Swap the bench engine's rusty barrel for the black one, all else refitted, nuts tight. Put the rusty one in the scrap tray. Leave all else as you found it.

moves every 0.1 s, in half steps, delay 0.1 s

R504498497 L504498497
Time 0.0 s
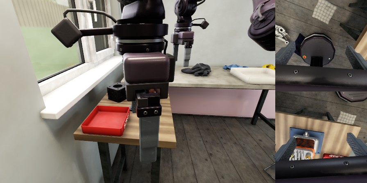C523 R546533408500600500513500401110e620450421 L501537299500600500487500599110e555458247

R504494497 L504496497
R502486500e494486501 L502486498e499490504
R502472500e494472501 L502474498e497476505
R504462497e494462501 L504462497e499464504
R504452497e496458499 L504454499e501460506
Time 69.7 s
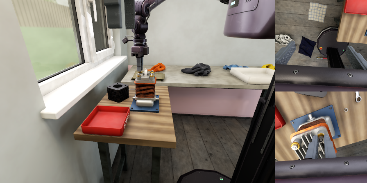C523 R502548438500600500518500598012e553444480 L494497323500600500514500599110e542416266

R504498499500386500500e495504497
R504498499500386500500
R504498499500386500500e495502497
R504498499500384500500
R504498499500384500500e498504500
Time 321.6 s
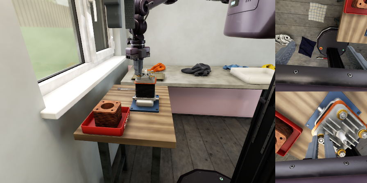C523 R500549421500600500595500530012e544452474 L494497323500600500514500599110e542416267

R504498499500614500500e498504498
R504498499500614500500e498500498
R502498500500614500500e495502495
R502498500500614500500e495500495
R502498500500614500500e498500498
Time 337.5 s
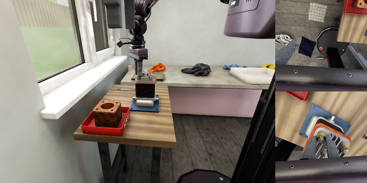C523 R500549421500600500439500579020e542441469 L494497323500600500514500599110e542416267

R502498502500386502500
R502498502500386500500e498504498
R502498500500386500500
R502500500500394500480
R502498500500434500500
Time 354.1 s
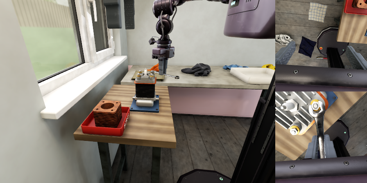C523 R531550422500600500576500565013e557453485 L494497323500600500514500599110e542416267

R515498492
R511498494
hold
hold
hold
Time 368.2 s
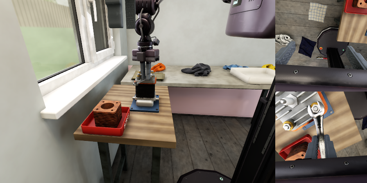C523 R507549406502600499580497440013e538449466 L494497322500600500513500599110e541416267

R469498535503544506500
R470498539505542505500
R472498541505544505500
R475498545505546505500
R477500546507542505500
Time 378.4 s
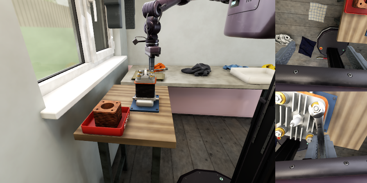C523 R518549442500600500480500598013e567452491 L494497323500600500513500599110e542416266

R519498507
R513498506
R507498503
hold
hold
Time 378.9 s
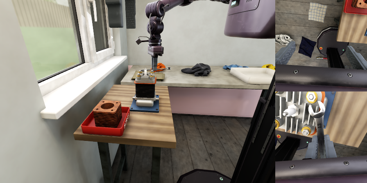C523 R522549444500600500481500598013e570452492 L494497323500600500514500599110e542416267

hold
R504478499
R502458502
R491462509500502500500
R477480520500506500500
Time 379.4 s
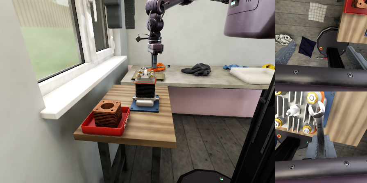C523 R520543445500600500481500598013e572451492 L494497323500600500514500599110e542416267

R457506537502510500500
R443530550502514500500e472502488
R440548554500516500500e468508487
R440554556500516502500e465514485
R444558554500514502500
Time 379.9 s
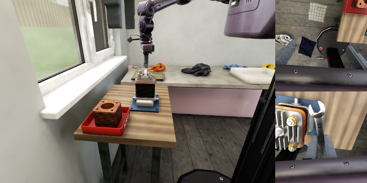C523 R507551456501600500493500600013e565452490 L493497323500600500514500599110e541416267

R445560551500514502500
R445562549500514502500
R447564549500514502500
R449568547502514500500
R451572546502512500500
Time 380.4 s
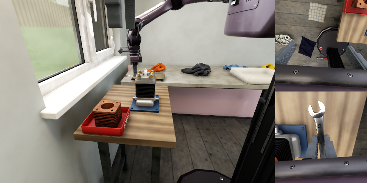C523 R491568471500600500506500600013e552461482 L494497323500600500514500599110e542416266

R454574542500512502500
R459576537500510502500
R472570525500508502500
R484560513
R495540505
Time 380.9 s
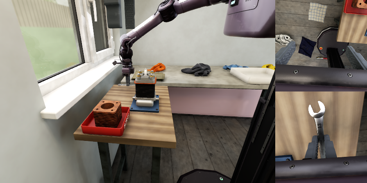C523 R480589481500600500516500599013e541478467 L494497323500600500514500599110e542416266

R500520500502500502517
R504506499
R506500499500502500500
hold
hold
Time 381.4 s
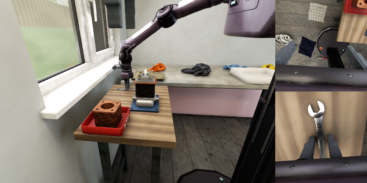C523 R479594482500600500516500599030e540481464 L494497323500600500514500599110e542416266

hold
hold
hold
R506496497
hold
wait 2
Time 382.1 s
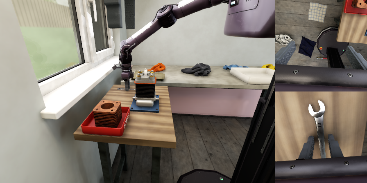C523 R479593481500600500516500599030e541480465 L494497323500600500514500599110e542416266

R504472499
R504446497
R504424499
R506412499
R504404499
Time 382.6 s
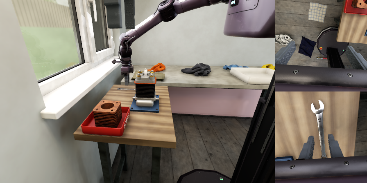C523 R479578481500600500516500599030e544469473 L494497323500600500514500599110e542416266

R504408497e507446519
R504424497e506454509
R504444497
R502468498
hold
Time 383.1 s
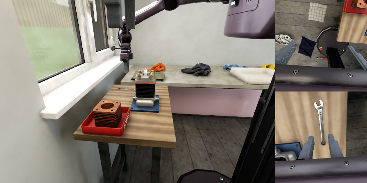C523 R480561481500600500516500599030e548458478 L494497323500600500514500599110e542416267

hold
R504500499
hold
hold
hold
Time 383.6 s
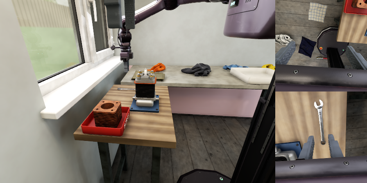C523 R480561481500600500516500599030e548458478 L494497323500600500514500599110e542416267

hold
hold
hold
hold
hold
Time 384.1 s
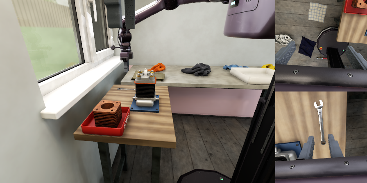C523 R480561481500600500516500599030e548458478 L494497323500600500514500599110e542416267

done
